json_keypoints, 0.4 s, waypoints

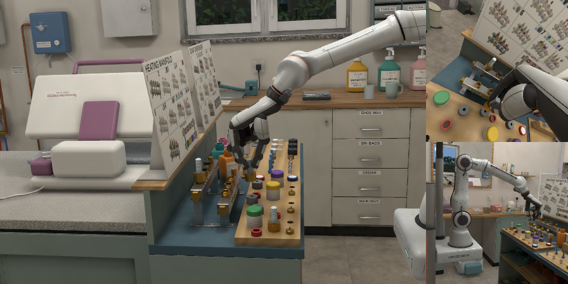R 596 -24 1016, -1 1 -100, 99 -10 -1, 5, tips 21 53 176, 34 78 178, 9 82 178, -14 61 81, -31 59 74. Base. Camera 450 1349 1435, 17 -95 -25, -98 -17 -5
{"arm": {"points": [597.3, -24.9, 1135.8, 584.0, -22.9, 1015.9, 608.9, -25.4, 1015.7], "thumb": [21.1, 53.4, 176.0], "index": [33.5, 77.7, 177.8], "middle": [8.8, 81.9, 177.8], "ring": [-14.0, 60.7, 81.2], "little": [-30.7, 58.8, 73.8]}, "base": [0.0, 0.0, 0.000]}

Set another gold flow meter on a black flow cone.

{"arm": {"points": [673.4, -22.8, 1169.4, 664.2, -17.7, 1049.5, 681.7, -27.4, 1049.4], "thumb": [22.1, 62.1, 174.0], "index": [32.6, 73.7, 176.4], "middle": [8.2, 76.4, 175.8], "ring": [-14.6, 61.3, 79.9], "little": [-30.7, 59.9, 71.9]}, "base": [-0.1, 0.0, 0.000]}
